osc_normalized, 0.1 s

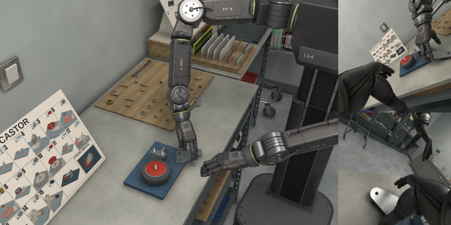R 470 -334 44, 0 0 -100, 64 77 0, 81, tips 13 -10 103, 20 89 104, 5 89 105, -8 34 55, -18 33 50. L 589 -168 116, 12 -27 -96, -41 87 -29, 81, tips 13 10 103, 18 -89 104, 3 -90 105, -11 -90 102, -24 -88 86. Base. Camera 1316 101 938, -68 -41 -61, -52 85 0

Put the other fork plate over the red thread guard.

[0.002, 0.001, -0.020, -0.001, -0.012, 0.028, -0.90, 0.001, 0.057, 0.007, -0.001, -0.045, 0.007, 0.000, -0.032, 0.000, 0.000, 0.000, 0.000, 0.000, 0.000, 0.000, 0.000, 0.000, 0.000, 0.000, 0.000, 0.000, -1.00, 0.000, 0.000, 0.000, 0.000, 0.000, 0.000, 0.000, 0.000, 0.000, 0.000, 0.000, 0.000, 0.000, 0.000, 0.000, 0.000, 0.000, 0.000]
